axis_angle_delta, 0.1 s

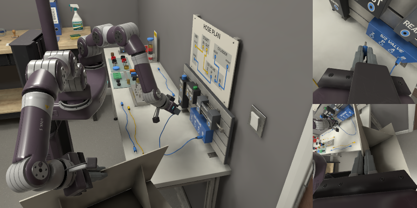R 224 -589 309, 49 61 -62, 36 -79 -49, 7. L 489 -18 149, 53 50 -69, 68 -73 0, 13. Base. Camera 367 -1121 847, 2 86 -51, 100 -2 0

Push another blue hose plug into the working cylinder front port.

right position: 0.0 0.0 0.1; rotation: 1.00 0.05 0.03 0.2; gripper: 0.0
left position: 1.3 -5.1 1.4; rotation: -0.05 0.00 -1.00 9.5; gripper: 0.0
base: 0.0 0.0 0.0
